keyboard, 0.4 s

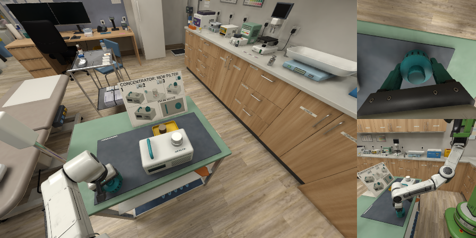R -311 618 149, 0 100 0, -75 0 -66, 69. Camera 655, 0 74 67, 100 0 0

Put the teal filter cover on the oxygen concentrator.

> d2 r36 w1 q2 x10
